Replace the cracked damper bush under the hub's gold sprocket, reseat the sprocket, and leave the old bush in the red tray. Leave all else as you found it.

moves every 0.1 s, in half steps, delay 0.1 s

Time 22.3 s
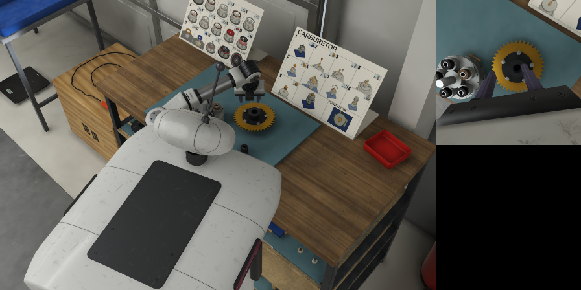C549 R514831594501594535600500499048e437793528

R411504514500464500500
R413506514500464500500e467506477
R419504513500466500500e474508482
R429504510500470500500
R445502508502478501500
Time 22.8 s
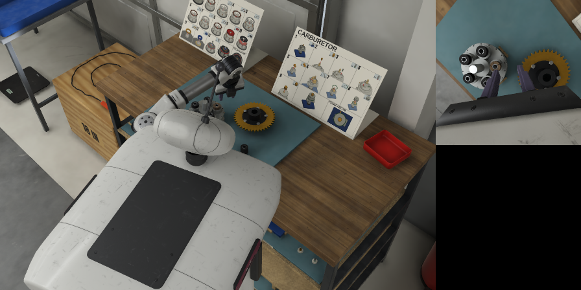C549 R491831598490594534595499530038e429793522

R464502505502486501500
R482500504
R494500501500498500500
hold
hold
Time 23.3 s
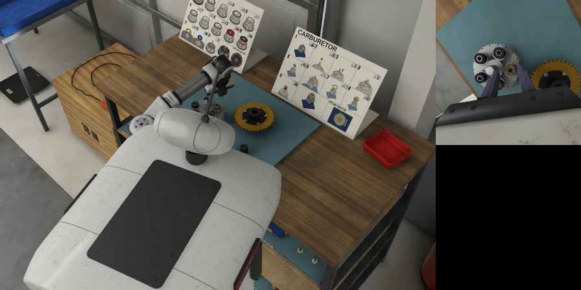C549 R482831599486593533591500541038e426792520

R500518500
R500536500
R500548500
R500548500
R501542498
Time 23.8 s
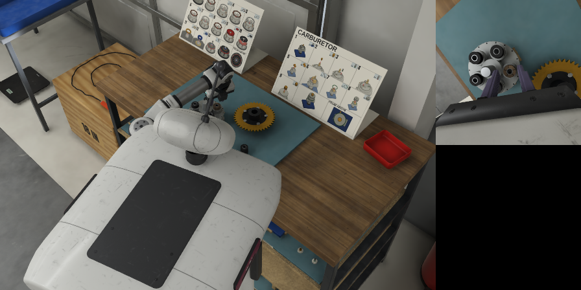C549 R482838599486593533591500541038e425795519

R501532498
R500516500
hold
R500500500
R500500500500500500462
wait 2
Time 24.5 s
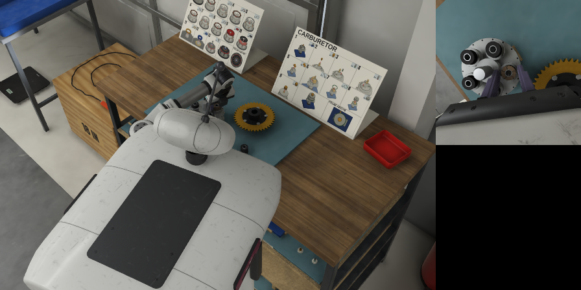C549 R483844599486593533591500541038e425798519

hold
hold
R500502500
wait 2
R500482500
R500460500
R500434500
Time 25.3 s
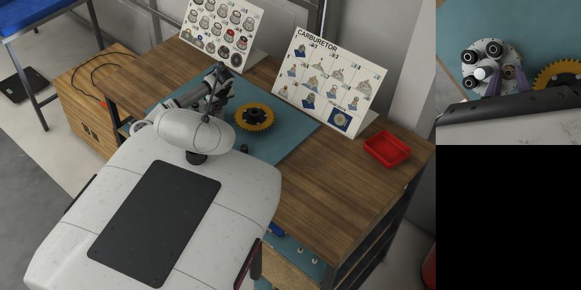C549 R483843599486593533591500541028e425798519

R506424495e510464503
R535432481499508502500e515470507
R567452466499518502500e520480513
R590474453500524500500
R599490448500526500500
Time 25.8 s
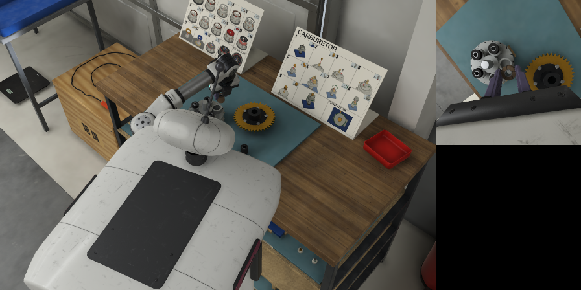C549 R489827595487594533594500535028e428790521

R600500446500528500500
R603502446498528499500
R603502446498528499500
R603500446500528500500e546500528
R603500446500528500500e551502529
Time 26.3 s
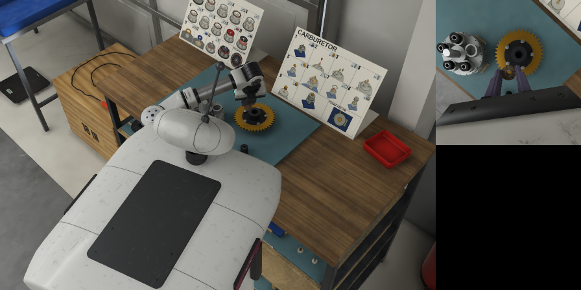C549 R516825581496593535599500511028e437788527

R601500445500528500500e558500530
R601500445500528500500
R603500446498528499500
R603500446498528499500
R600500446500528500500
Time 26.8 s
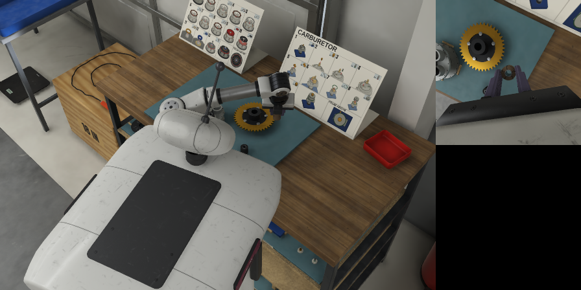C549 R543825567505593535599500486028e453787534

R601500445500528500500
R601500445500526500500e580498517
R601500445500526500500e585506515
R601500445500528500500e584502510
R603500443500528497500
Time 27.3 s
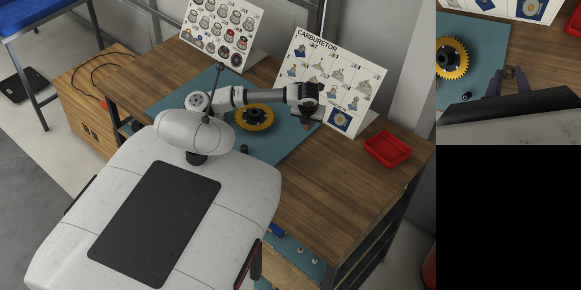C549 R570825553513594533593501462028e474786539

R601498445500528497500
R601498445500528500500
R603500446500528500500
R605502450501528498500
R606504458501530498500
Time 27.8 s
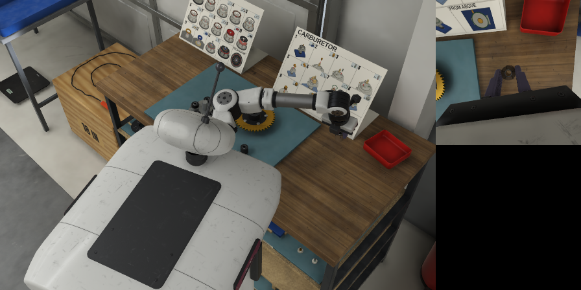C549 R597826538521594528580500440028e498785538

R606512481501530498500e586520481
R606520507498530499500
R603530534498530499500
R593538550501526498500
R578548553502520497500
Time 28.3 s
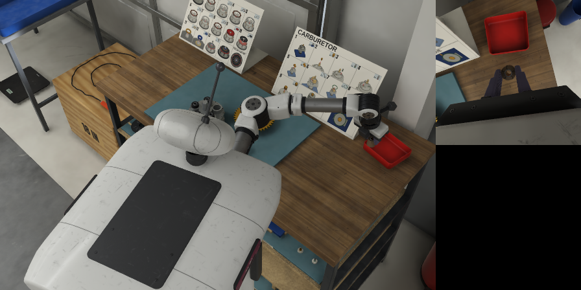C549 R625830535527594520561500420028e520789533

R564554548502512497500
R544548534501506498500
R526536522
R511518511
hold
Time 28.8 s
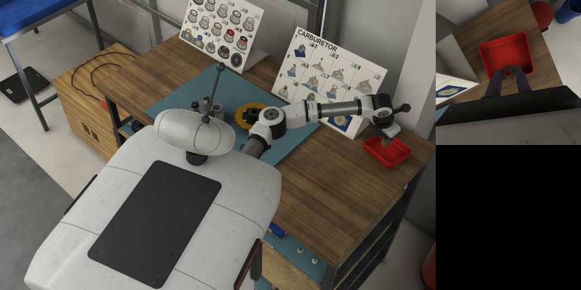C549 R640842545530594518552500414028e532796527

R499500502
hold
hold
hold
R505520506
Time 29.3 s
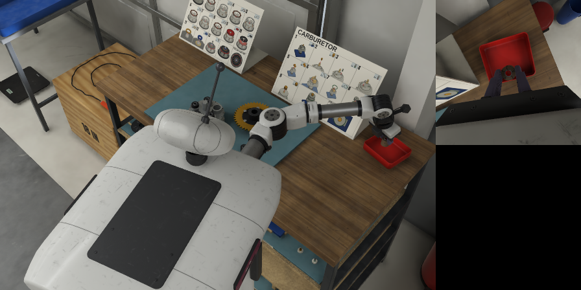C549 R640843546530593518552500415028e533797527

R511540511
R511560509
R508564503
R503552502
R500536500500500500518
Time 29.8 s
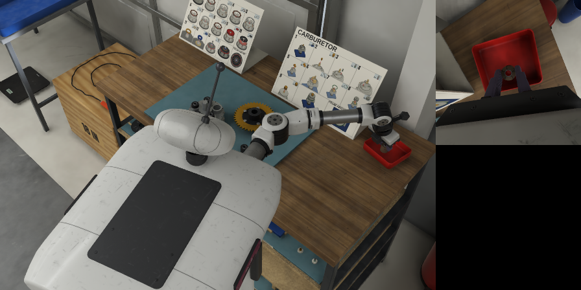C549 R642855547530594518552500415028e534802526

R500518500
hold
hold
hold
hold
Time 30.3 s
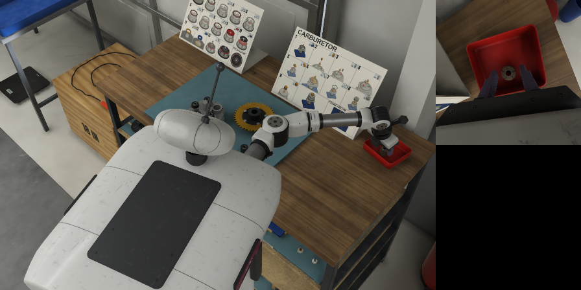C549 R642859547530594518552500415046e535804526

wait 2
R500476500
R496452499
R480430487500498500500
R458426472500494500500
R433448456500490500500e439474533
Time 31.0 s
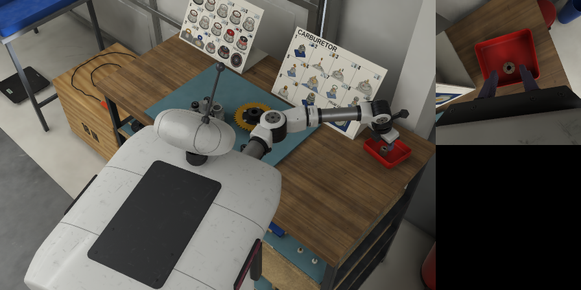C549 R639848545530593519553500415046e533800527

R413480445500486500500e424492539
R402498447499484502500e418496537
R397502453499482502500
R391506468499482502500
R390504482499482502500
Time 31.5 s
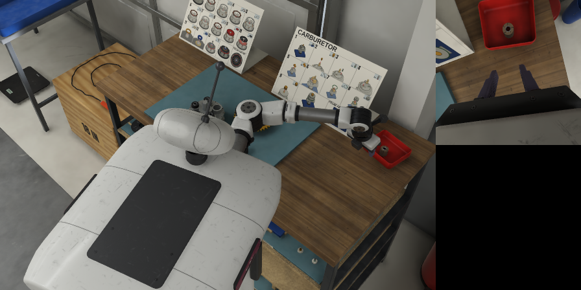C549 R616843533528593523564500423046e514796536

R386504500499480502500
R386504510499480502500
R385504517499480502500
R387502521499482502500e398506504
R388502524499482502500e398506497
